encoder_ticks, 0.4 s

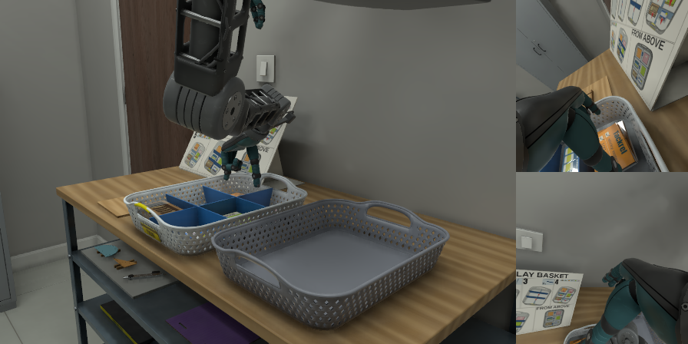R joints 122 12 -129 77 -59 104 -7, 543 -148 463, 9 2 -100, -54 -84 -7, 96, tips 15 -12 123, 21 106 124, 4 106 125, -13 107 122. L joints 21 -2 -63 76 -18 -77 74, 456 -90 74, 0 0 -100, -99 -15 0, 61, tips 15 5 124, 15 -99 126, 6 -44 75, -10 -40 67. Torso joints 591. Base. Camera -386 589 367, 73 -64 -25, -66 -75 0
3434,2182,584,2930,1379,3226,1965,96,15,-12,123,21,106,124,4,106,125,-13,107,122,2289,2024,1336,2916,1847,1176,2891,61,15,5,124,15,-99,126,6,-44,75,-10,-40,67,591,0,0,2048

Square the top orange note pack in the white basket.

3434,2182,584,2930,1379,3226,1965,96,15,-12,123,21,106,124,4,106,125,-13,107,122,2306,2024,1313,2888,1862,1190,2916,62,15,6,125,15,-99,126,6,-44,75,-10,-40,67,592,0,0,2048
